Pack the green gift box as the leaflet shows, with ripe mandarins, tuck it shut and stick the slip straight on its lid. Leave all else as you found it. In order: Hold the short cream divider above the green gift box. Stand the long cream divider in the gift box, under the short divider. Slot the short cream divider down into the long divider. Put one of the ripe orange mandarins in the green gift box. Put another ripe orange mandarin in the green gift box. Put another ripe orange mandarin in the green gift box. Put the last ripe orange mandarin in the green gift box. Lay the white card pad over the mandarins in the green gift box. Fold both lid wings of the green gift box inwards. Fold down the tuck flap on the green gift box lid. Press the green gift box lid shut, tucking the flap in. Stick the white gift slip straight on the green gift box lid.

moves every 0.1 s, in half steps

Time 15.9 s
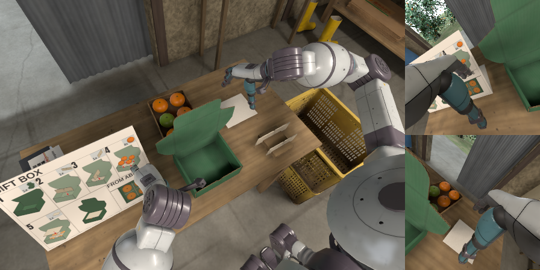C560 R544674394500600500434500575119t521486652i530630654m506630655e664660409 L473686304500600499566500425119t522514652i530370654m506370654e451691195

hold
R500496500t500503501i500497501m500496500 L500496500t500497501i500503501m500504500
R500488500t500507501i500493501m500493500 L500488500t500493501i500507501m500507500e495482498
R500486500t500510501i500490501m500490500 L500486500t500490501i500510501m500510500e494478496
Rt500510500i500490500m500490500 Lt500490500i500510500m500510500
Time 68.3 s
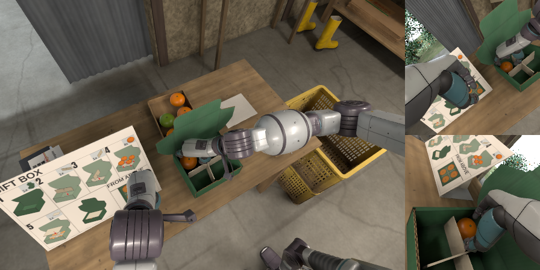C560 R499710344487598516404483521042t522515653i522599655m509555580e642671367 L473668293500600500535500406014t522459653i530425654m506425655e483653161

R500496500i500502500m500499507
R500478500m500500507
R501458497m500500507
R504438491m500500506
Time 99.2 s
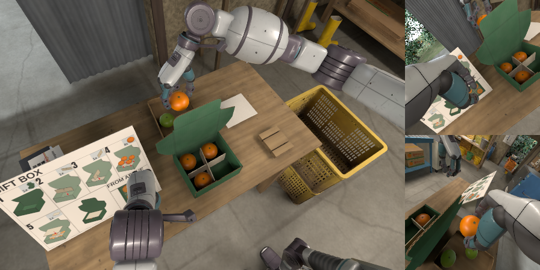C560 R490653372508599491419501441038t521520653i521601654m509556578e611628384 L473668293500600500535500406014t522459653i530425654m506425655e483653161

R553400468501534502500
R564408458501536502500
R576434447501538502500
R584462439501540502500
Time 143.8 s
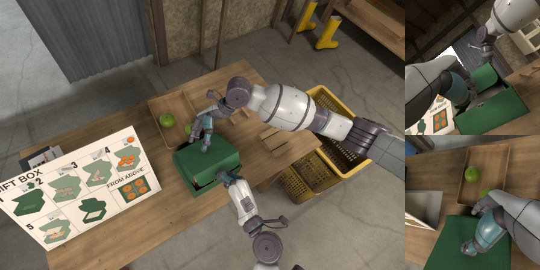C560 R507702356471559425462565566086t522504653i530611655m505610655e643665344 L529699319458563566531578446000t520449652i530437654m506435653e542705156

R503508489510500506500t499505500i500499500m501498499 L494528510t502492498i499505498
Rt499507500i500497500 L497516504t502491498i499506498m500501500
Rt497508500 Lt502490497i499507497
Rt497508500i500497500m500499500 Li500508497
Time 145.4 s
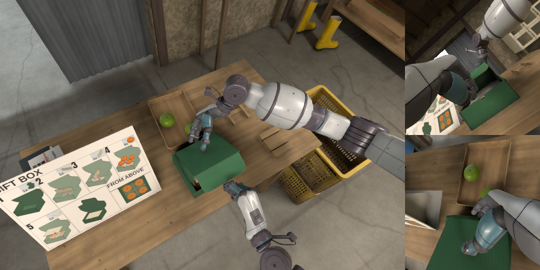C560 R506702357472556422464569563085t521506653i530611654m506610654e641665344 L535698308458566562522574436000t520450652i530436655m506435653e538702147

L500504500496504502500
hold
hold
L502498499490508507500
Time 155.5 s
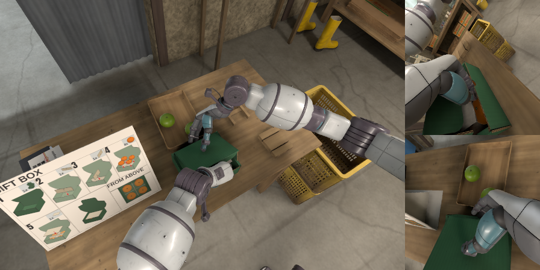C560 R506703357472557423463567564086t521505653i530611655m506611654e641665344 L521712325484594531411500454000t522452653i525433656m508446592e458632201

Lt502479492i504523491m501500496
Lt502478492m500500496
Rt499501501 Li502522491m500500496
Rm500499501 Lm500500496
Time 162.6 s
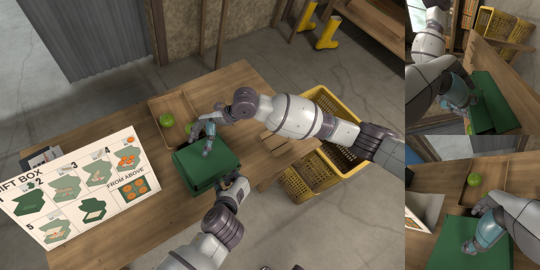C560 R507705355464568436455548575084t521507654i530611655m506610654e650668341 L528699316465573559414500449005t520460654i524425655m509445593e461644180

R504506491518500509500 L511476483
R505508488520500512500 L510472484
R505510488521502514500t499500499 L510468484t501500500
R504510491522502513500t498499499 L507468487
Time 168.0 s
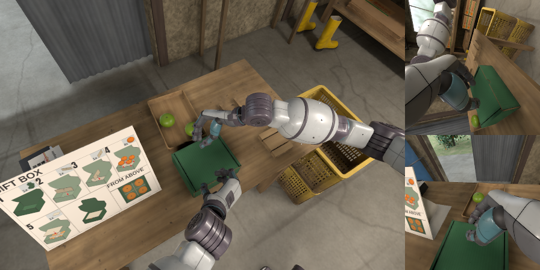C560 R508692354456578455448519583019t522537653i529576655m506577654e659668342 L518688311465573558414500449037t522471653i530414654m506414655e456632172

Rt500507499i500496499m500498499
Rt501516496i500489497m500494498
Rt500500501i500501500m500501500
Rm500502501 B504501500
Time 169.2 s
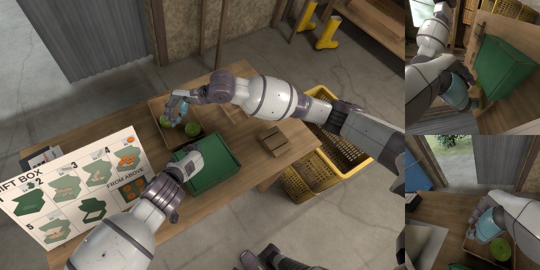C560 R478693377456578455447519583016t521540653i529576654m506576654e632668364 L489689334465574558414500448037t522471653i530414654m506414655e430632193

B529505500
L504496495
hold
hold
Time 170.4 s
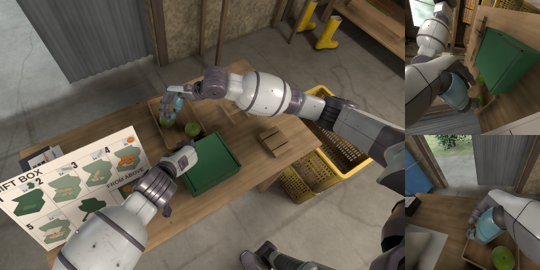C560 R475692380456578455447519583016t521540653i529576654m506576654e626668368 L486688337465573558414500448037t522471653i530414654m506414655e424632198

L484502522493502504500
L469504545486504507500
L451502575477506512500
L440506589469506514500
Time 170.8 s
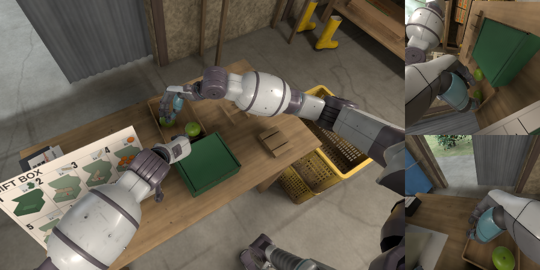C560 R475692380456578455447519583016t521540653i529576654m506576654e626668368 L479689346462577551413489452037t522471653i530414654m506414655e422627208

L430500596464504514500
L425500595462500513500
L416496586461496511500
L409494573462492508500
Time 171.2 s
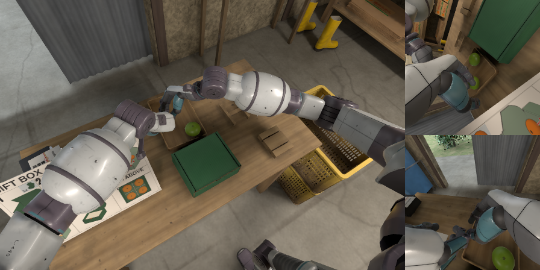C560 R475692380456578455447519583016t521540653i529576654m506576654e626668368 L462690363455585530415470457037t522471653i530414654m506414655e423616234

L399492554462486506500e519458594
L390494536464484505500e519464576
L383494517469482505500e515472555
L382498502472482503500e513482538
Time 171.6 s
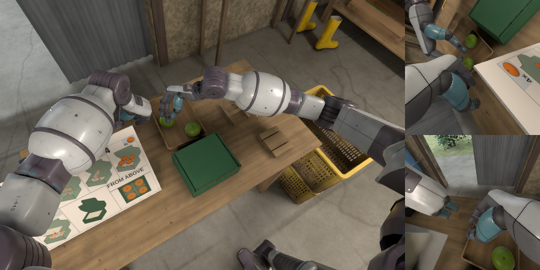C560 R475692380456578455447519583016t521540653i529576654m506576654e626668368 L440689369452587504420458457037t522471653i530414654m506414655e426609250

L381504487476482501500e508488525
L382504480480482501500e506492517
L383510472483482502500e505498509
L387512468485484501500e505500509
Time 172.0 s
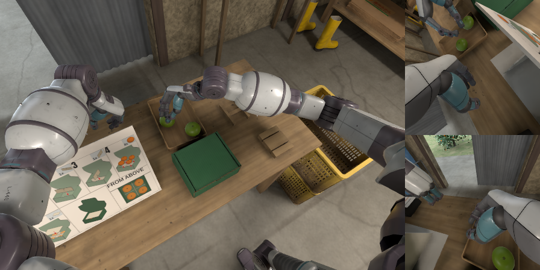C560 R475692380456578455447519583016t521540653i529576654m506576654e626668368 L417690364453587487425452454037t522471653i530414654m506414655e428608254

R500500500 L388516465487486500500e505504509
L389518463488486499500e505506511
L392522461489486501500e508510516
L399526462489488501500e510512520
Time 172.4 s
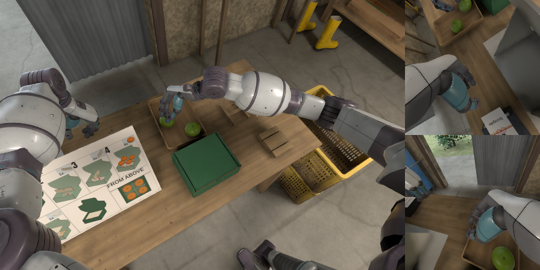C560 R475692380456578455447519583016t521540653i529576654m506576654e626667368 L395693355456586475429449451037t522471653i530414654m506414655e429609256

L418524468489490501500e512512523
L442524474491492500500e511512521
L470512486e508506512
L488504495499498503500e505500504
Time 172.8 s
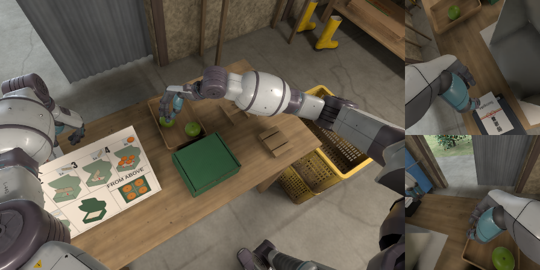C560 R475692380456578455447519583016t521540653i529576654m506576654e626668368 L385697351457585469431447450037t522471653i530414654m506414655e431611260

Le501500502
hold
hold
hold
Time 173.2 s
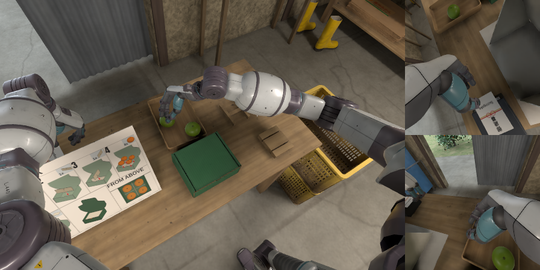C560 R475692380456578455447519583016t521540653i529576654m506576654e626668368 L385697351457585469432447450037t522471653i530414654m506414655e431611260

L495516496500498500500
L491534487
L488546481
L484540481500498500500
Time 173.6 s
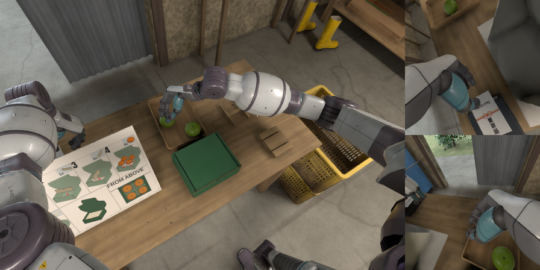C560 R475692380456578455447519583016t521540653i529576654m506576654e626668368 L383703348457585468432447450037t522471653i530414654m506414655e432614260

L479528481
L476514479
L475500481
L477496482
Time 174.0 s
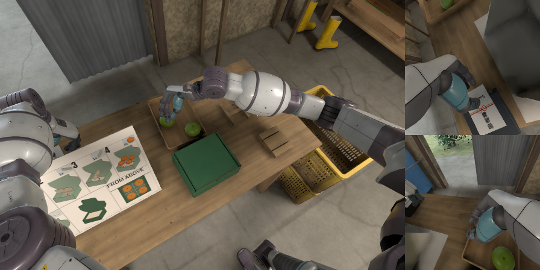C560 R475692380456578455447519583016t521540653i529576654m506576654e626667368 L379706344458585468432447449037t522471653i530414654m506414655e432616258

L486498489
hold
hold
Lt500499500i500501500m500502500
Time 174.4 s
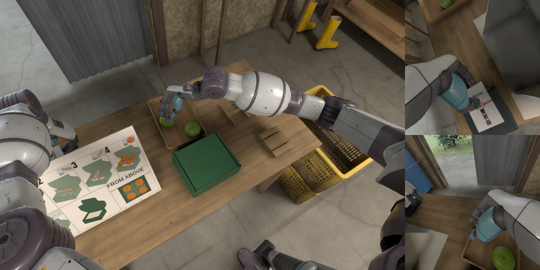C560 R475692380456578455447519583016t521540653i529576654m506576654e626668368 L377706344458585468432447449037t522471653i530414654m506414655e431616258

Lt500495500i500504500m500505500
Li500504500m500505500
Lt500496500i500504500m500506500
Lt500496500i500504500m500506500
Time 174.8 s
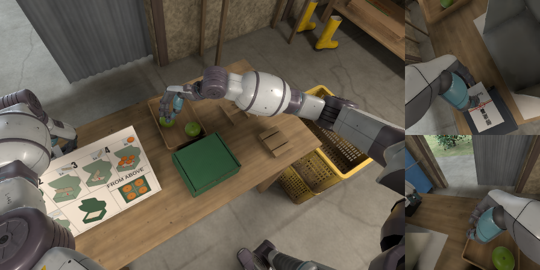C560 R475692380456578455447519583016t521540653i529576654m506576654e626668368 L377706344457585468432447449026t522466653i530418654m506421655e431616258

Li500504500m500506500
Lt499496500i500504500m500506500
Lt499496500i500504500m500506500
Lt500496500i500505500m500506500
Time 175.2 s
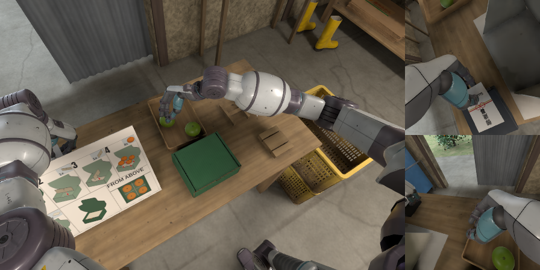C560 R475692380456578455447519583016t521540653i529576654m506576654e626668368 L377706344457585468432447449014t521461653i530424655m506428655e431616258

Lt500496500i500505500m500506499
Lt500496500i500505500m500506499
Lt500496500i500505500
Lt500496500i500505500
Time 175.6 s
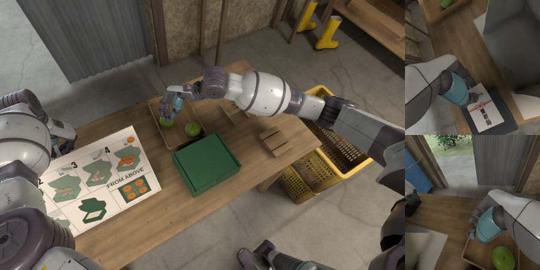C560 R475692380456578455447519583016t521540653i529576654m506576654e626668368 L377706344457585468432447449004t521457653i530430655m506434654e431616258

Lt500501500i500505500m500499500
Lt500499500i500502500m500501500
Lt500495499i500501499
Lt501493498i500502498m500502499
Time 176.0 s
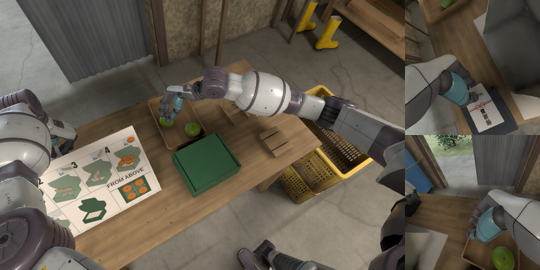C560 R475692380456578455447519583016t521540653i529576654m506576654e626668368 L377706344457585468432447449002t521456653i530433654m506434655e431616258

Li500502499
L500496500t500493498m500503499
L503478501i500502500
L505454504e487470488
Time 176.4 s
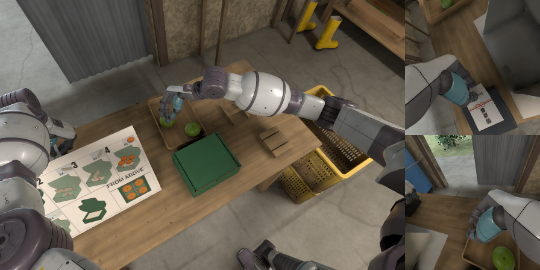C560 R475692380456578455447519583016t521540653i529576654m506576654e626668368 L377703343457584468433446449000t521454653i530434654m505435655e431616257

L508434507t501495499m501503499e485460488
L511426508i500502499e487458488
L510424506
R502500499 L510424506500502500500t500497499
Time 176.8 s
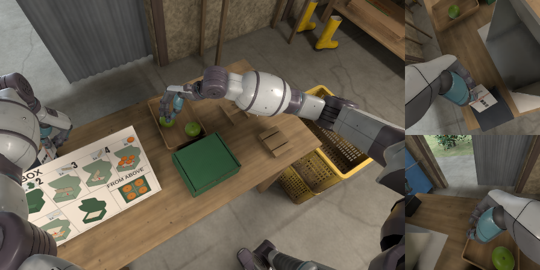C560 R475692380456578455447519583016t521540653i529576654m506576654e626668368 L379688345457584468433447449000t522453653i530434654m506436654e428608255

R510502497503492501500 L524426512501510502500
R521500496507484501500 L544430520502520504500
R535498498512476501500 L570436532504526503500e491464487
R541498497513470500500 L591450537504530503500e494470492
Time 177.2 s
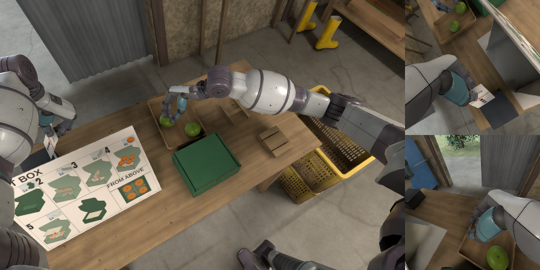C560 R480692379461580454438514577016t521540653i529576654m506576654e630665370 L389675350451584476427446458000t522453653i530434654m506436654e426601251

R543500496514466502500 L605462538503532505500e498476496
R540498495516464501500 L608472535503532505500e499484498
R538498494516464501500 L609474529503532505500e500484500
R535498493515464499500 L611480524504532503500e499488503
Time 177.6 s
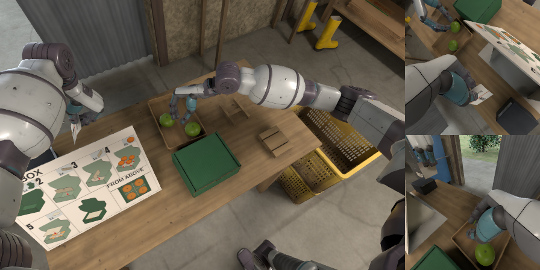C560 R488692378472585456421505561016t521540653i529576654m506576654e638659373 L410669357444582490422443474000t522453653i530434654m506436654e425596250

R533498494513464500500 L613482519504534503500e499490503
R531496495514464502500 L614482516504534503500e503490505
R529500494516464501500 L617484510503536505500e504490507
R528498497516464501500 L617486505503536505500e504490507
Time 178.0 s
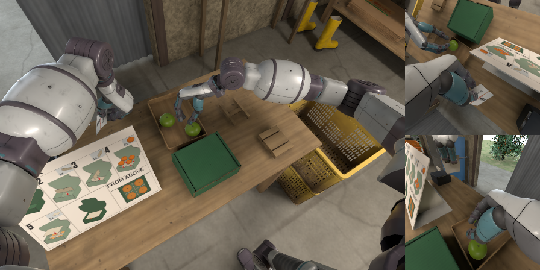C560 R495692377482590461408499540016t521540653i529576654m506576654e642654375 L433665360440580507420441492000t522453653i530434654m506436654e426594251

R527500495515464499500 L618492498503538505500e502492508
R526500494515464499500 L615494493502538504500e503494510
R526498494516464501500 L614494486502538504500e503494510
R527496495514464502500 L613494480503538505500e505494511
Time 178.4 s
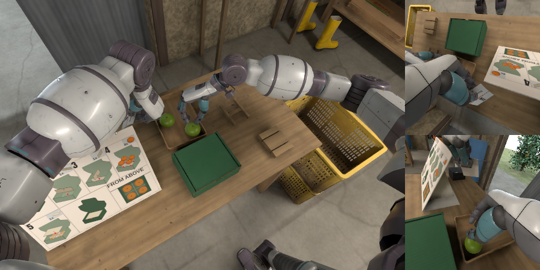C560 R500692376491594468401496516016t521540653i529576654m506576654e644651377 L456664360441577524423438512000t522453653i530434654m506436654e426592253

R526498494514464502500 L613498476503540505500e505496511
R526498494516466501500 L612500469501540506500e507496514
R526502494515466499500 L610506464501540506500e506498517
R526500494515464499500 L608508461501538506500e508500520
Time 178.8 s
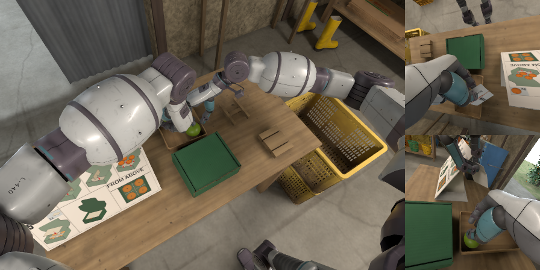C560 R506692375497597477401495491016t521540653i529576654m506576654e645648378 L479664354446574541432433531000t522453653i530434654m506436654e427592255

R528500493515464499500 L606512457498538505500e510502524
R530498493516464501500 L604516453498538505500e514502527
R533498494516464501500 L602520448498538505500
R537500493515464499500 L600526445496536506500
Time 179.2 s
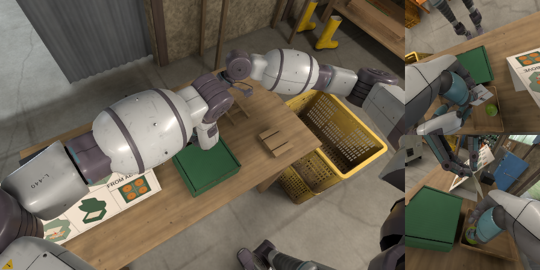C560 R512692375501599489406497466016t521540653i529576654m506576654e647645379 L500667345456572554446431547000t522453653i530434654m506436654e430592260

R538500492515466499500 L593532444496534509500m500502498
R540500491513468500500 L584540448496532509500
R537500493512474501500 L560542460495526507500
R529502494509480500500 L537540472494520505500
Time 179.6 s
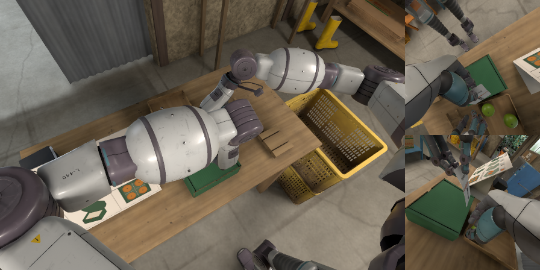C560 R520692373502600499415501448016t521540653i529576654m506576654e650643379 L515675336463571560461429559000t522453653i530434654m506436653e434595268

R517500498 L516526487495512503500
R506500499501496497500 L504512495
hold
hold
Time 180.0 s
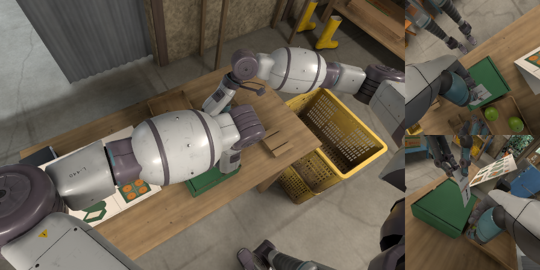C560 R521692373503600500417502445016t521540653i529576654m506576654e651642379 L516677335465572560464430562000t522453653i530434654m506436653e435597270

hold
L497516504e502502504
L495536507499502503500e505510506
L491550509497504504500
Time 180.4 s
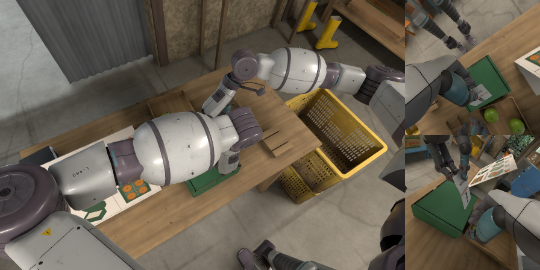C560 R522692373503600500417502445016t521540653i529576654m506576654e651642379 L516682336464572560465430562000t522453653i530434654m506436653e435598270

R497498499 L493550508497504504500
R493504481 L500550496
R484508461 L510544484
R479508446501500502500 L513540478
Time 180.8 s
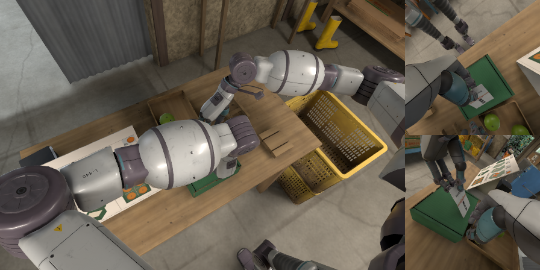C560 R519693368503600500416502445016t521540653i529576654m506576654e650643379 L516691335464572560466431564000t522453653i530434654m506436653e437603271

R475508439 L514540475
R473510435 L511542478
R472510436501500502500 L510538484
R474514444 L504524491
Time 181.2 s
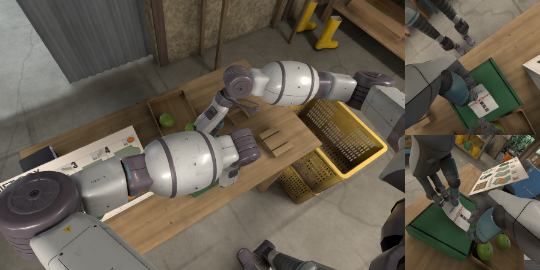C560 R514695356502600500416502445016t521540653i529576654m506576654e646647378 L518699331464572560466430563000t522453653i530434654m506436653e438609271

R475518450e474518498
R476526465 L500500500
R477532478
R487530491500500500500
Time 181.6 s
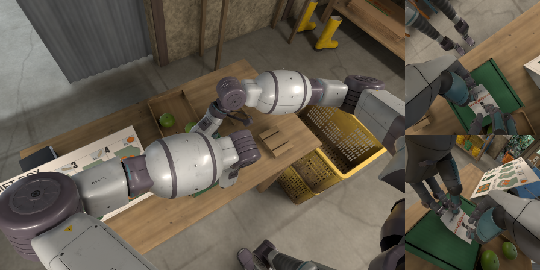C560 R509701349502600500416502445016t521540653i529576654m506576654e641651377 L518700330464572560466430563000t522453653i530434654m506436653e438610271

R495524498 L500500500
R500514500
hold
hold
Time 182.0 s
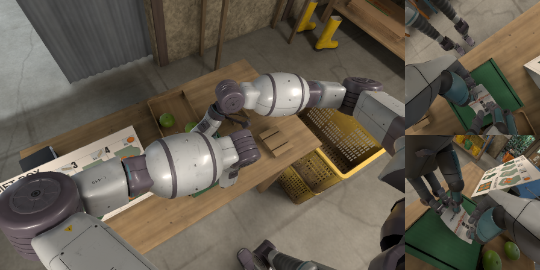C560 R509703349502600501416502445015t521540653i529576654m506576654e640653376 L519700331464572560466430563000t522453653i530434654m506436653e438610271

hold
hold
R500504500t500499500
hold
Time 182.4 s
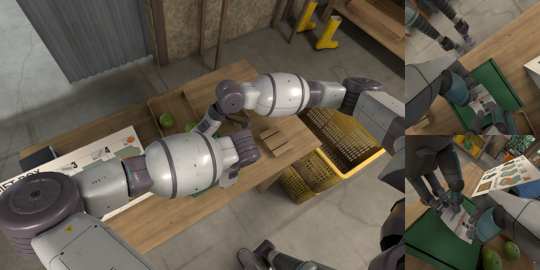C560 R509703349502600501416502445015t521540653i529576654m506576654e640653376 L518700330464572560466430564000t522453653i530434654m506436653e438610271

R500504500
hold
Rm500501500
hold
hold
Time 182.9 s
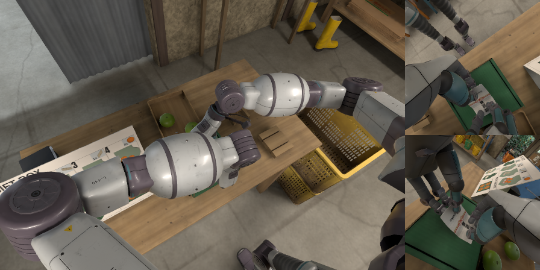C560 R509703349502600501416502445016t521540653i529576654m506576654e640653376 L519700330464572560466430564000t522453653i530434654m506436653e438610271

R500506500 Lt500499500i500501500m500501500
Lt499500500i500501500m500501500
Rt500499500 Lt500501500i500499500m500499500
Ri501500500m500501501
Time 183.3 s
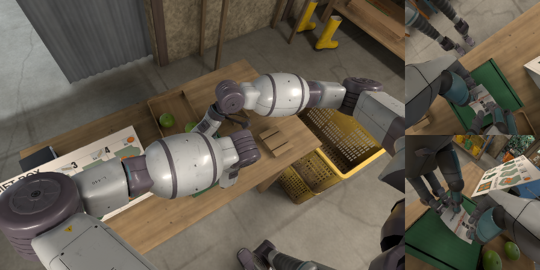C560 R509703349502600501416502445016t521540653i529576654m506576654e640653376 L519700330464572560466430564000t521454653i530434654m506436654e438610271

Lt500501500i500498500m500498500
Lt500502500m500498500
Lt500505500i500495500m500494500
Rt500499501 Lt500505500i500494500m500489500
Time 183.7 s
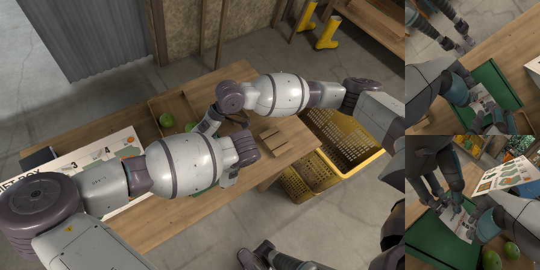C560 R509703349502600501416502445016t521540653i530576654m506576654e640653376 L519700330464572560466430563004t521456653i530431654m506432654e438610271

Rm499501501 Li500494500m500488500
Li500495500
L504498494m500499501
R501508502 L507498487m500503501
